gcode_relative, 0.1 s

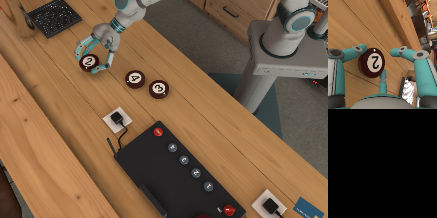R 231 -830 74, 46 -69 -56, -57 -71 41, 77, tips 0 -54 179, 29 17 175, -47 30 179. Camera 896 -460 926, -48 -3 -88, -8 100 0

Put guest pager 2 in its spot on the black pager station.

G91 G1 X1.4 Y0.2 Z3.1 A0.0 B0.0 C0.0 S35.1
M100 (thumb) -1.0 6.1 -3.0
M100 (index) -8.0 -4.2 -3.9
M100 (middle) 7.4 -4.5 -3.7
